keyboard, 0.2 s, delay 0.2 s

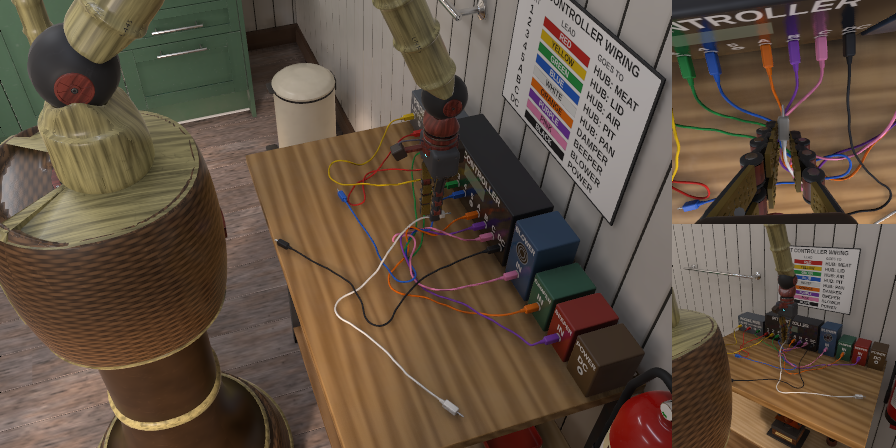R 174 992 1019, 0 100 -1, 21 -1 -98, 12. Base. Camera 1088, -2 71 70, 100 3 0

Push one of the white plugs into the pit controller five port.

> d18 f14 w11 x12
